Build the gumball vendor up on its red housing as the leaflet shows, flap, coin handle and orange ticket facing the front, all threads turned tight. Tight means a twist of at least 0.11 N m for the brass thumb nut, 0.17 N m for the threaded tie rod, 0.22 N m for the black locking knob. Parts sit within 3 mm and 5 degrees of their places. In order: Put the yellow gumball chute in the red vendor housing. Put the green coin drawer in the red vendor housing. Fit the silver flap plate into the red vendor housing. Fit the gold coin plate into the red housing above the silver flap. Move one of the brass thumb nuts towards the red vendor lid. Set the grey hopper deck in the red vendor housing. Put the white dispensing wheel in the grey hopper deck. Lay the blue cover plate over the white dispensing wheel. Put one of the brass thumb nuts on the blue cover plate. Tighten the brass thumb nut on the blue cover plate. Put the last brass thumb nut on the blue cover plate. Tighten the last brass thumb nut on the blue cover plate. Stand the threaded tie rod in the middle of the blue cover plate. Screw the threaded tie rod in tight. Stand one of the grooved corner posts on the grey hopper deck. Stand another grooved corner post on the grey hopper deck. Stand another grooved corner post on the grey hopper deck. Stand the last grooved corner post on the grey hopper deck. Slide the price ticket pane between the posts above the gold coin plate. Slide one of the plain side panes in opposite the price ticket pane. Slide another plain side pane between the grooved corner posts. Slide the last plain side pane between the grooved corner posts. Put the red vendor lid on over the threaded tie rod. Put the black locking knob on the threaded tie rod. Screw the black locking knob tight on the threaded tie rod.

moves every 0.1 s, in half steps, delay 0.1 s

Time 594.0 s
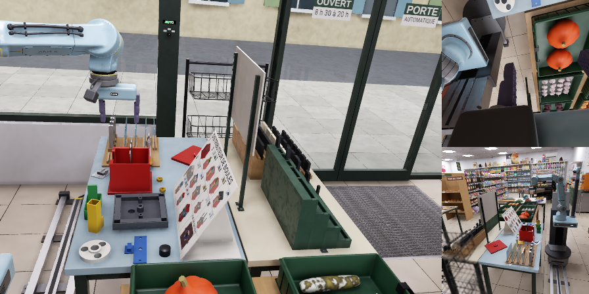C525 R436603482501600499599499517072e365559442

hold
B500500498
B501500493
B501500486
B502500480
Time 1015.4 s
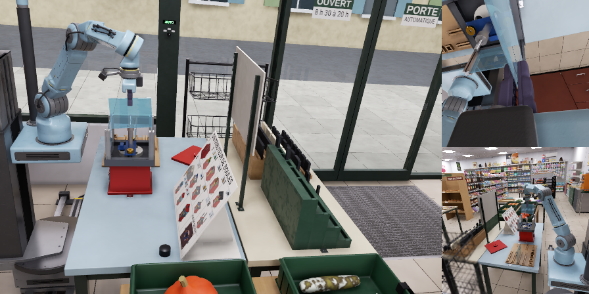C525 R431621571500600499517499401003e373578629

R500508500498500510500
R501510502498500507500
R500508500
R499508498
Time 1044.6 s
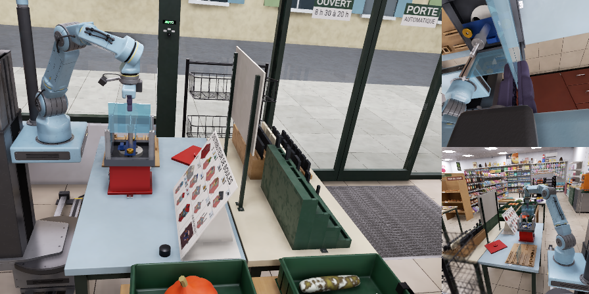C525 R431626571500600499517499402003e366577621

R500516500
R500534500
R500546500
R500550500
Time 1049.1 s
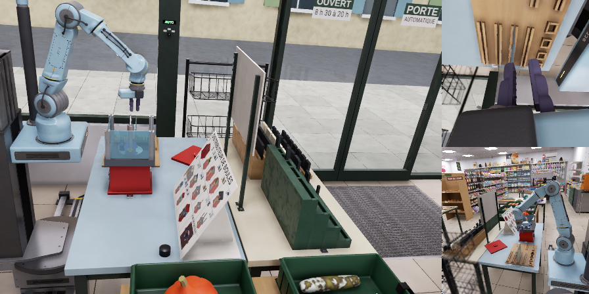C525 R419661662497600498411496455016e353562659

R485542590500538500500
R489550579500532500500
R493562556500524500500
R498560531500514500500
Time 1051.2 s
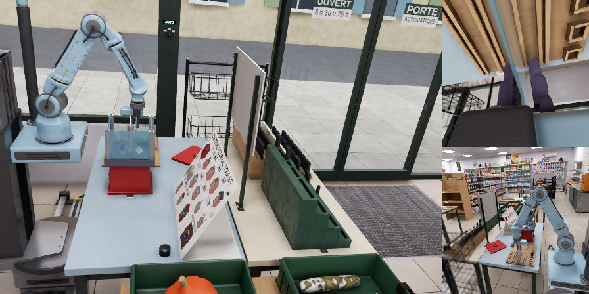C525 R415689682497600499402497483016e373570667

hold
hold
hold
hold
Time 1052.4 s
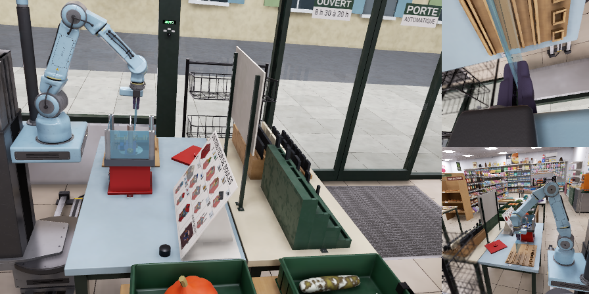C525 R415660679497600500401497490003e352561665

R508416440499538498500
R511428427500544500500
R513442417500550500500
R512448410499556498500
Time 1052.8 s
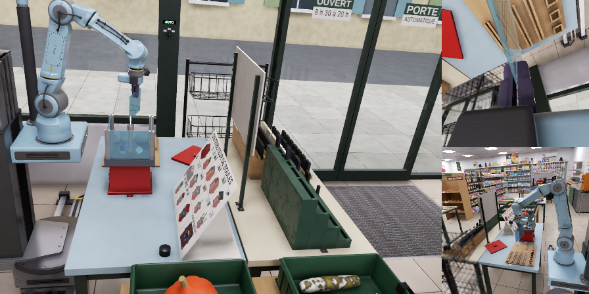C525 R417643663498600500403498523003e344559662

R511452409499556498500
R512454407499556498500
R514454406499558498500
R514454406497558500500
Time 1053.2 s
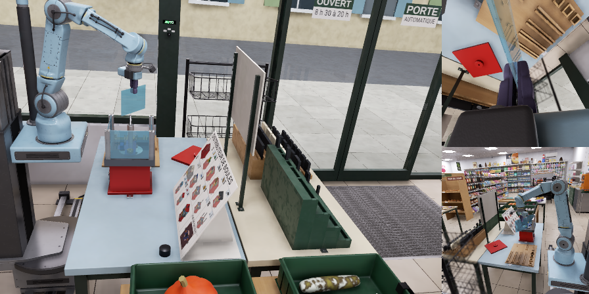C525 R419634646499600500418499557003e343559660

R512454404497556500500
R514454406499556498500
R514454406499558498500
R511458409499556498500
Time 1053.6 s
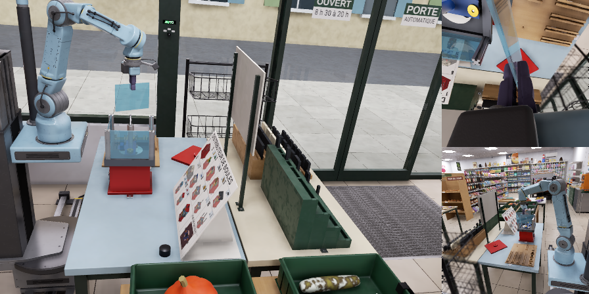C525 R422623623499600500454500589003e348561655

R510472417499550498500e526510469
R509488428499542498500
R506510458499524498500
R502522487
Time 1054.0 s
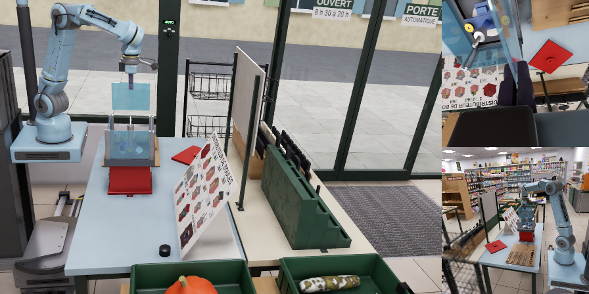C525 R424619608500600499482501598003e353562650

R500518503
hold
R500500500500500500500
hold
R500500500
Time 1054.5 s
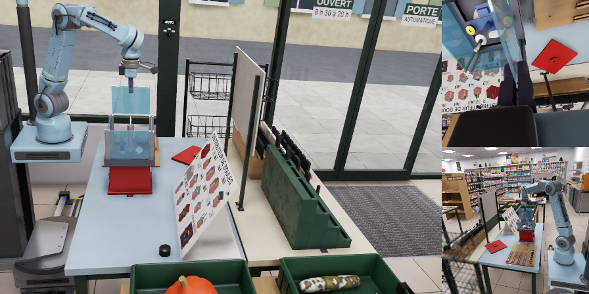C525 R424622608500600499484501599003e353563649

R501502502
R503506503
R503508503
R501508502
R500508500
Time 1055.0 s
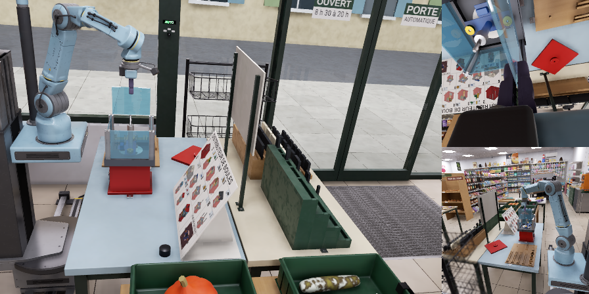C525 R424624608500600499484501599003e354563649

R500508500
R500508500
R500506500
hold
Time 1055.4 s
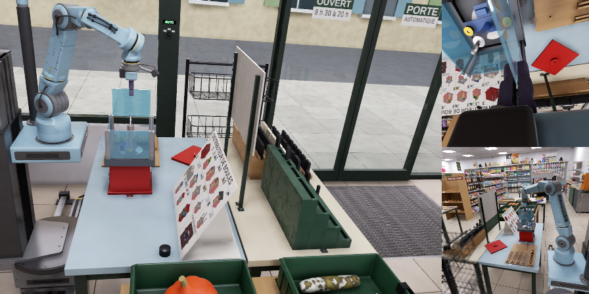C525 R424625608500600499483501599003e354563649

hold
R499500498
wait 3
R500516500
R500532500
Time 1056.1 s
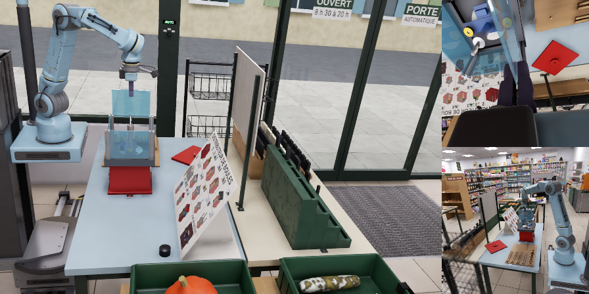C525 R424626608500600499483501599003e354563649

R501544502501500502500
R498550501
R498554501
R500552500
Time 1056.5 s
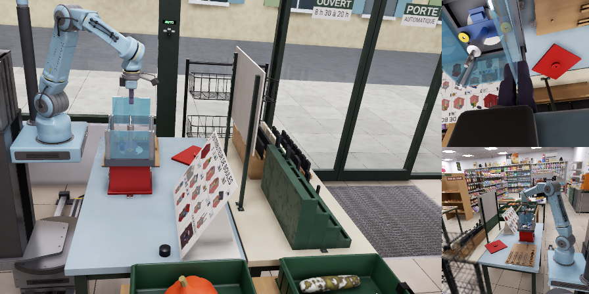C525 R424636608500600499483501599003e357564649

R500552500
R500550500
R500542500
R500530500
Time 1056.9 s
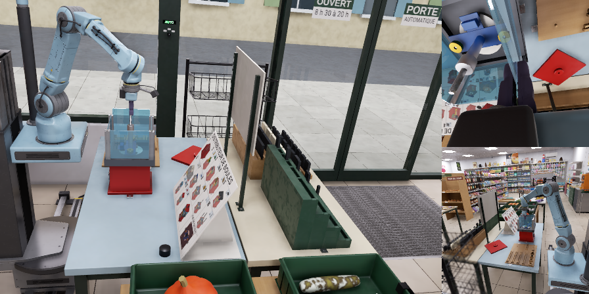C525 R424646608500600499483501599003e359565648

R499518498
R498510501
R500504500
hold
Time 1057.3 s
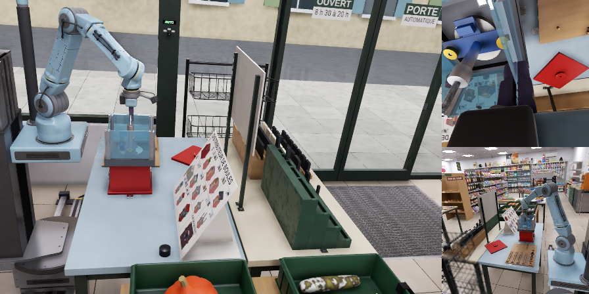C525 R424651608500600499483501599003e361566647

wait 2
R500502500
R500504500
R500504500
R500504500
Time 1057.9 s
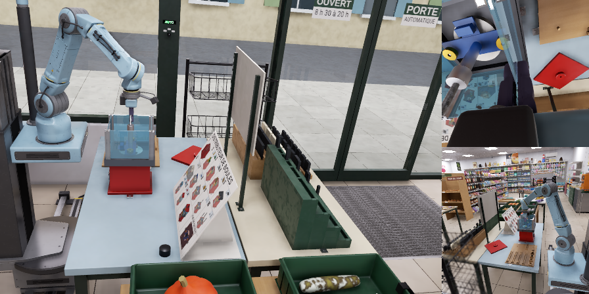C525 R424652608500600499483501599003e361566647

hold
R500500500
hold
hold
hold
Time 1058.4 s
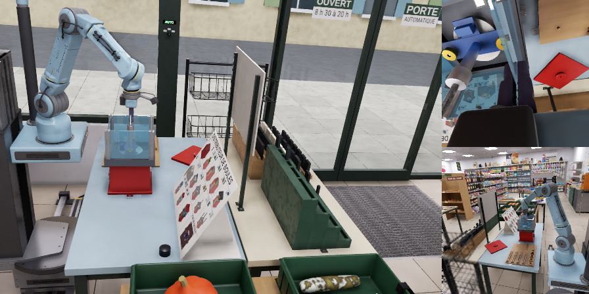C525 R424652608500600499483501599003e361566647

hold
hold
R500500500500500500510
R500500500500500500506
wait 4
R500498500
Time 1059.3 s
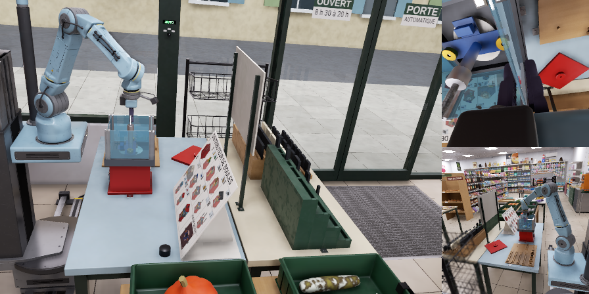C525 R424652608500600499483501599012e361566647

R500486497
R500468494
R500442494
R504426502500498500500
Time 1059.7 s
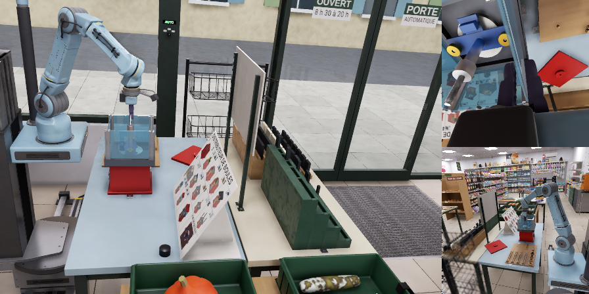C525 R424645607500600499483501599012e359565648

R523432517500486500500
R544456533501474502500
R558496542501468502500
R562526547500466500540
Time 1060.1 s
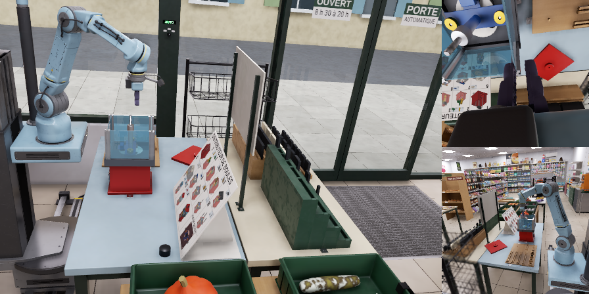C525 R432635613500600500468500595012e361566649

R565542547499464498540
R565546547500464500540
R566546549500464500538
R565544550500464500500
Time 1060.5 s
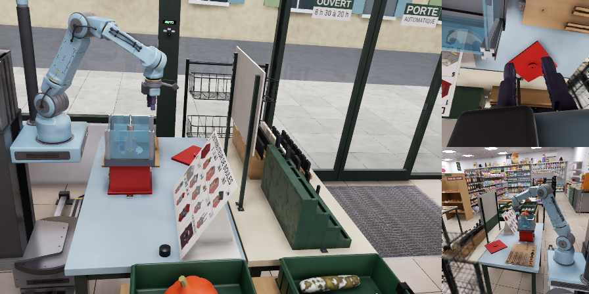C525 R445644622499600500446500584037e370569649

R563544548499462498500
R563544546499462498500
R565544547502464499500e553538497
R566544549502464499500
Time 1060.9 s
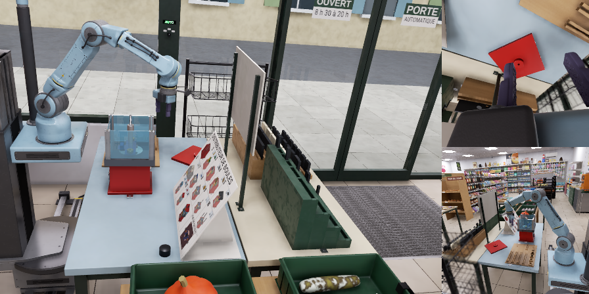C525 R461655634500600499423500563056e385579650

R563544546500464500500
R563544548500464500500
R563544546499464498500
R565544547500464497500
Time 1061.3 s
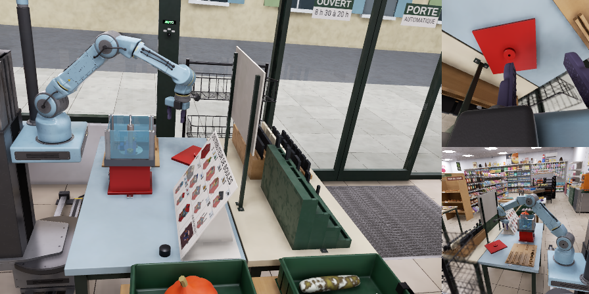C525 R475664644500600499408500540056e397589652

R563546548500464500500
R563548546500464500500
R565556547502466499500
R562564544500468497500
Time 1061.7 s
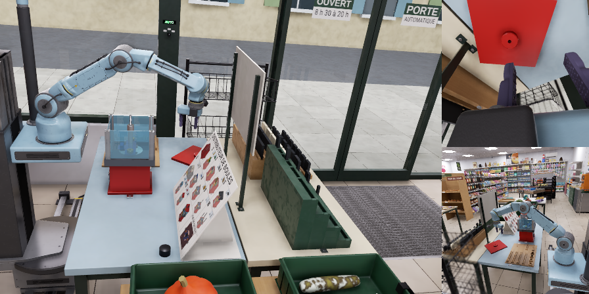C525 R489675655500600500401500514056e409605655

R554578535499474498500
R541588523500482500500
R526592509500490500500
R517586501
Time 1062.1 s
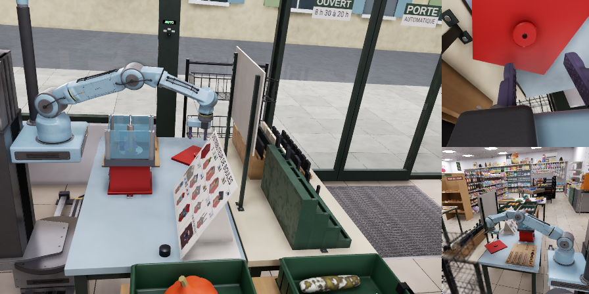C525 R498694660500600499400500499056e419623659

R508562501
R503540500
R500518500e501508492
hold
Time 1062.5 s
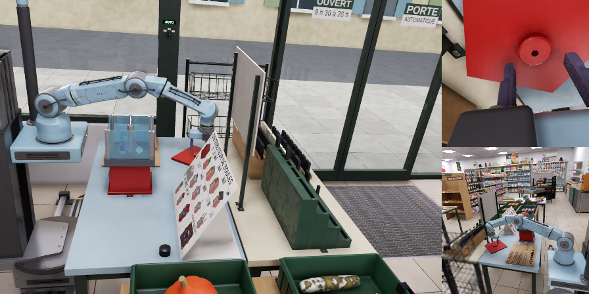C525 R499703660500600499400500499056e421629658

R499500498
hold
R500502500
R499516498
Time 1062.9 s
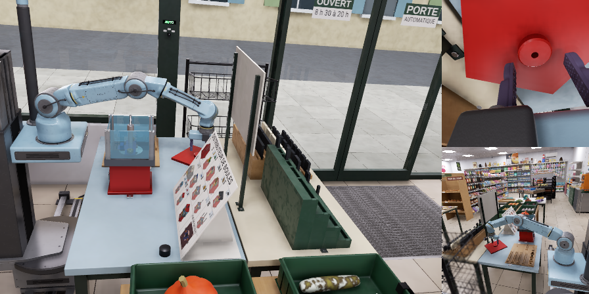C525 R499704660501600499400501499056e421629658

R497532497500502500500
R496532498
R494524500
hold
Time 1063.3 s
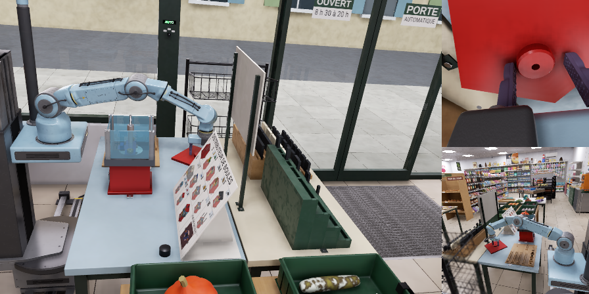C525 R498710660501600499400501500056e421631657

hold
R500500500
R500500500500500500460
R500500500500500500460
R500500500500500500460
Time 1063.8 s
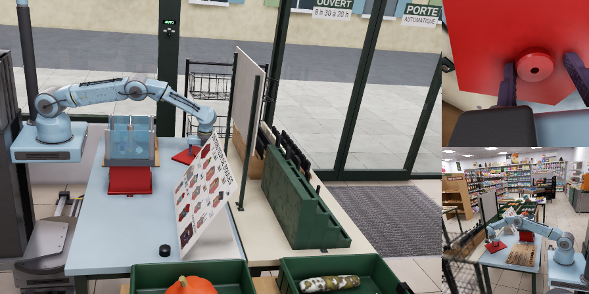C525 R498710660501600499400501500050e421631657

R500500500500500500460
R500500500500500500490
R500500500500500500490
R500500500500500500490
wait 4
R491492505
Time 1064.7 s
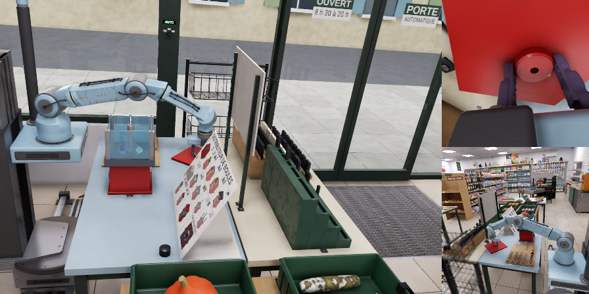C525 R498710660500600499400500500044e421631657

R481486509
R468484512
R458484515
R464466513
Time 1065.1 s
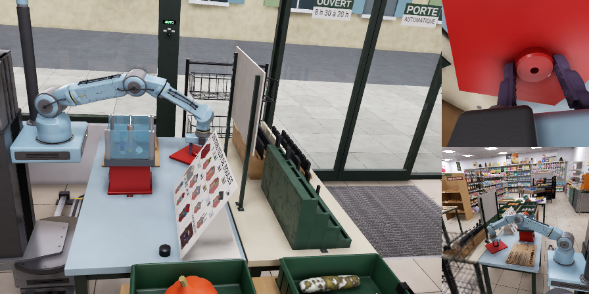C525 R493708662501600499400501500044e418621657

R475440508
R487416503
R490398501
R493392501
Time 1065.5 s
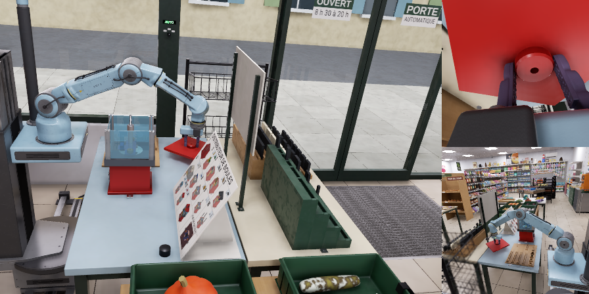C525 R488694664501600499400501500044e412609658

R494392500e473456497
R494392500
R493394498
R492394497
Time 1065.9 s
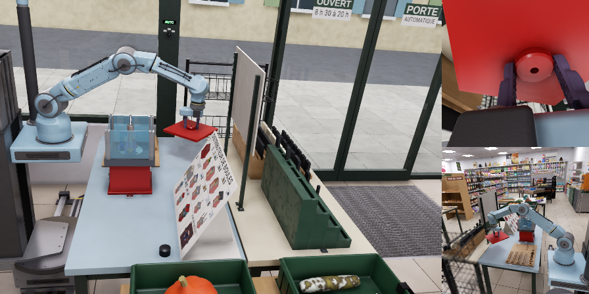C525 R487671663501600499400501500044e407600658

R486392491500498500500
R477398477500494500500
R469408464500490500500
R457424447500486500500
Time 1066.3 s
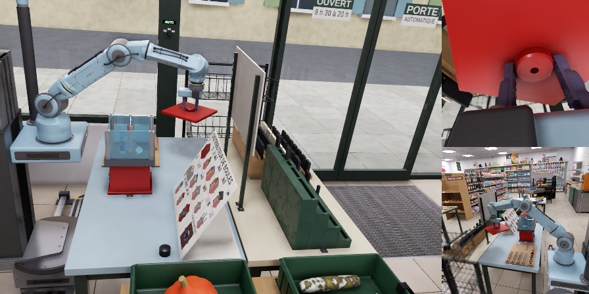C525 R483649660501600499400501497044e400592657

R448440434500482500500
R440456425500478500500
R439468421498478501500
R436474418498478501500
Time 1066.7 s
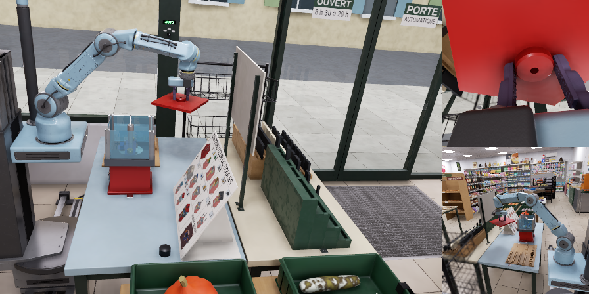C525 R471637645501600499402501482044e388581650

R436478418501478502500e445466458
R438478419501478502500
R438476416498476501500
R439476421498476501500
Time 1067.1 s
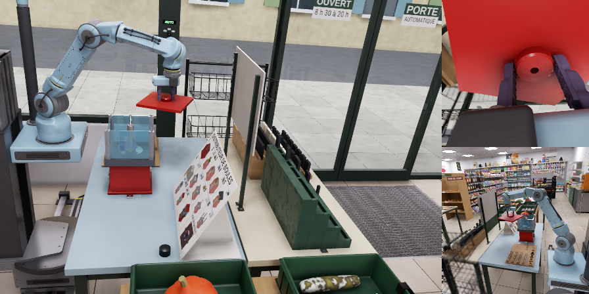C525 R457633627501600500406501465044e376574642

R438476419500478500500
R436476418500478500500
R436478418498478501500
R439480418498478501500
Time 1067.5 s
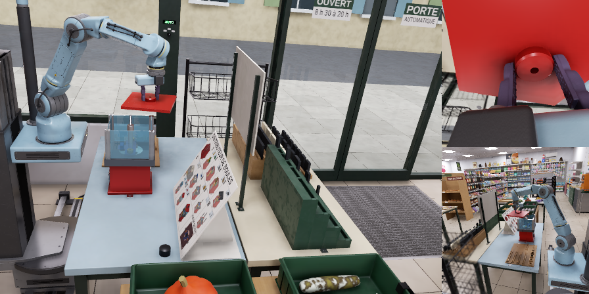C525 R444628609501600500414501449044e366570637

R442488421498478501500
R454514442500484500500
R471542464500490500500
R488546484
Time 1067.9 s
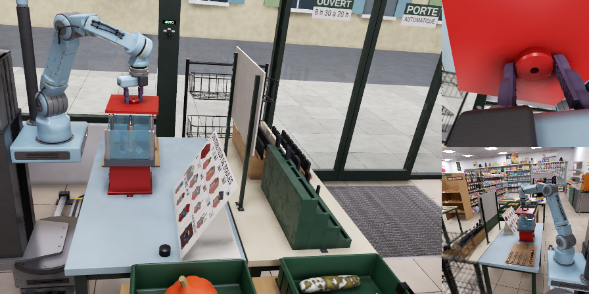C525 R432629595501600500422501437044e360569633

R495534494
R498516501
hold
R500498500
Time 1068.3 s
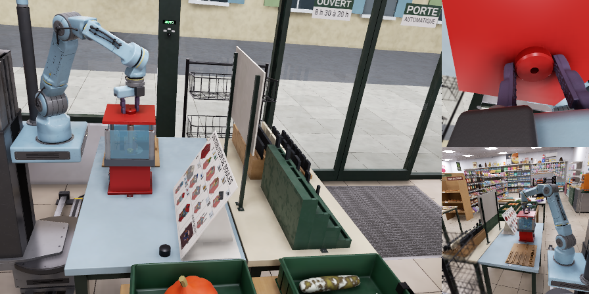C525 R431636593501600500423501436044e361569632

hold
hold
R500502500498500501500
R502506499
R502508499
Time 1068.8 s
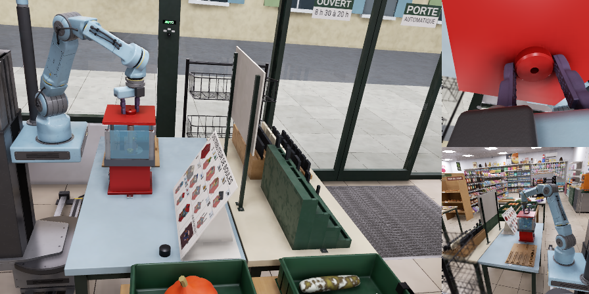C525 R432637593500600499423500436044e361569632

R500508500
R500508500
R500508500
R500508500
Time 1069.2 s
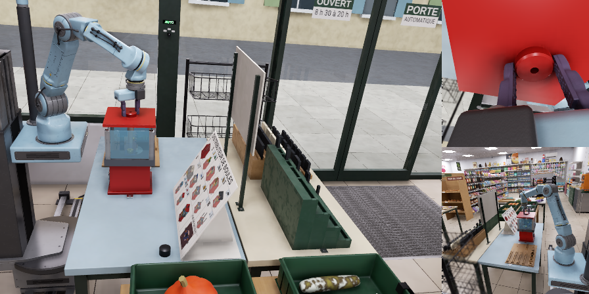C525 R432639593500600499423500436044e362570632

R500508500
R500508500
R498508501
R497508500
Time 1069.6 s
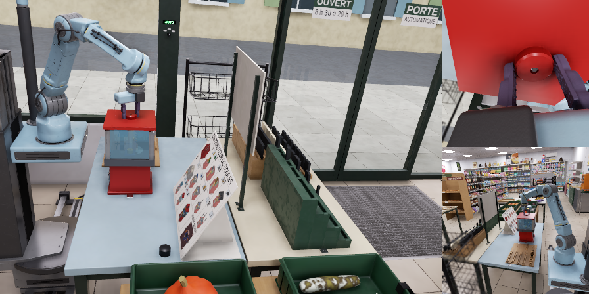C525 R432641593500600499423500436044e362570632

R499508498
R500508500
R500508500498500501500
R500508500
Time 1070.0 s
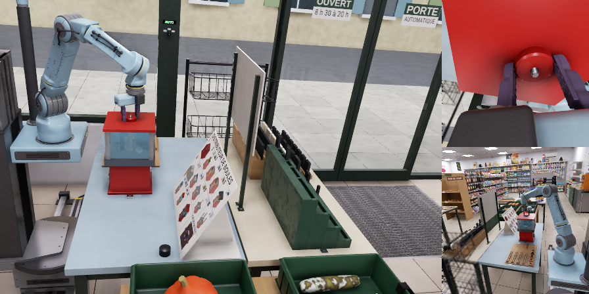C525 R432644593500600499423500436044e362570631

R500506500
hold
hold
hold
R500502500500500500510
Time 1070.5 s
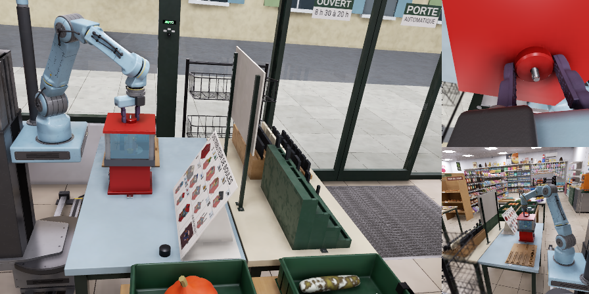C525 R432644593500600499423500436044e363570631

R500502500500500500508
hold
hold
R500494500e495500494
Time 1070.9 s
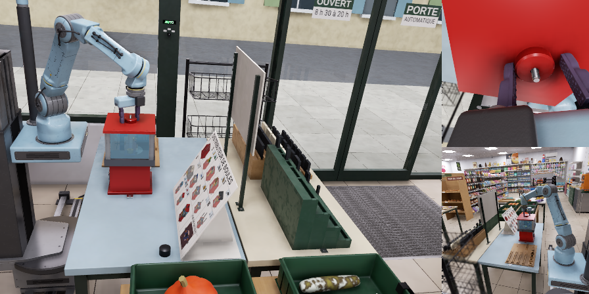C525 R432645593500600499423500436052e363570631

R503486503
R503472503
R504460505
R501458502
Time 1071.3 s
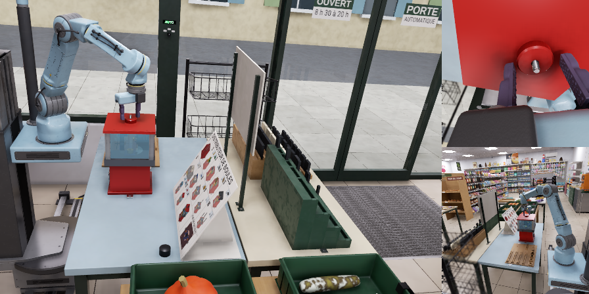C525 R432639594500600499423499436052e362570631

R500466500
R502480499
hold
hold
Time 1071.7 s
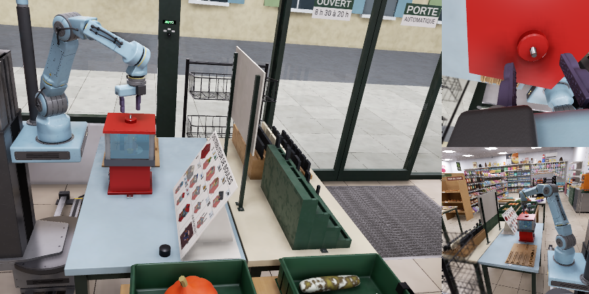C525 R432634594500600499423499436052e361569632

R500500500
hold
B500498500
B500494500
B499487500
B499480500
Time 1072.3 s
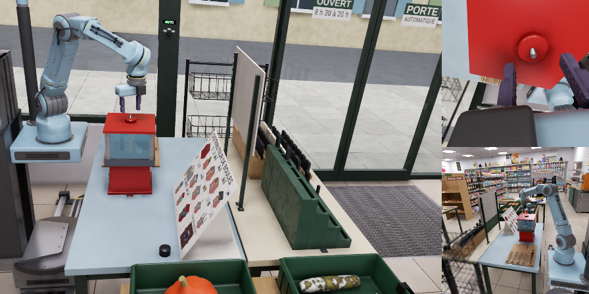C525 R433634592500600499423499436052e362569629

B500473501
B499466501
B498460501
B498454500
